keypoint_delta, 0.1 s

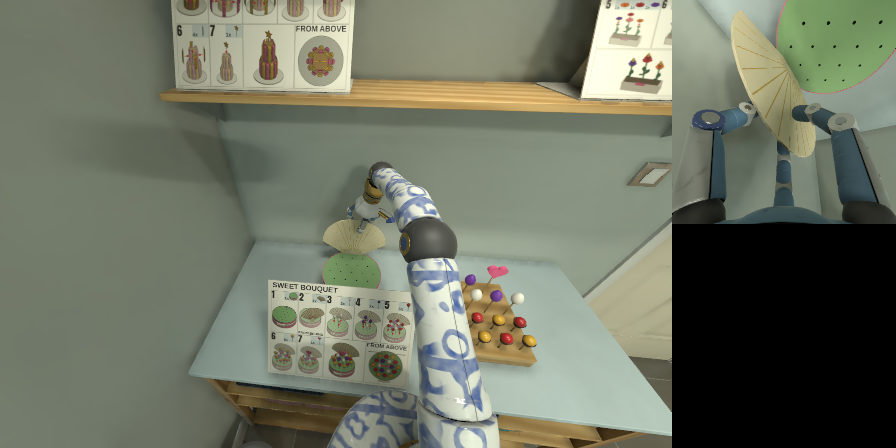R 89 580 688, -17 96 22, -91 -7 -40, 42, tips 0 -34 147, 17 10 146, -30 17 146. Base. Camera 1628, 0 64 77, 100 0 0

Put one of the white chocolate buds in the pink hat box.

R500500500504500502496500498t500500500i503502500m501500500
